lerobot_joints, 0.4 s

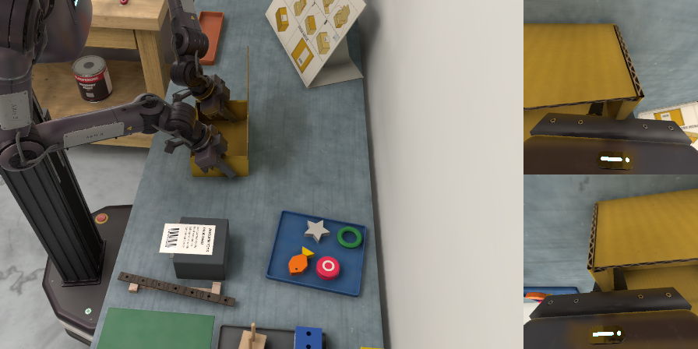R joints -19 0 -28 99 36 -46 -5, 413 -102 23, 53 -5 -85, 9 100 0, 9. L joints 54 32 -109 97 -27 -64 119, 430 109 21, 56 11 -82, 8 98 19, 22. Torso joints 881. Base. Camera 406 -955 1020, 7 64 -77, 100 -8 2
{"right_j1.pos": -19.2, "right_j2.pos": -0.1, "right_j3.pos": -27.7, "right_j4.pos": 99.1, "right_j5.pos": 35.7, "right_j6.pos": -46.4, "right_j7.pos": -4.9, "right_grip.pos": 8, "left_j1.pos": 53.9, "left_j2.pos": 32.1, "left_j3.pos": -108.9, "left_j4.pos": 96.6, "left_j5.pos": -26.6, "left_j6.pos": -64.3, "left_j7.pos": 119.3, "left_grip.pos": 20, "t1.pos": 880.7, "forward.pos": 0.0, "left.pos": 0.0, "turn_left.pos": 0.0}

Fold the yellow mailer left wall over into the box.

{"right_j1.pos": -19.8, "right_j2.pos": -0.1, "right_j3.pos": -27.7, "right_j4.pos": 96.7, "right_j5.pos": 35.4, "right_j6.pos": -42.6, "right_j7.pos": -3.2, "right_grip.pos": 0, "left_j1.pos": 55.4, "left_j2.pos": 30.4, "left_j3.pos": -112.8, "left_j4.pos": 95.5, "left_j5.pos": -22.9, "left_j6.pos": -65.6, "left_j7.pos": 119.5, "left_grip.pos": 19, "t1.pos": 878.8, "forward.pos": 0.0, "left.pos": 0.0, "turn_left.pos": 0.0}
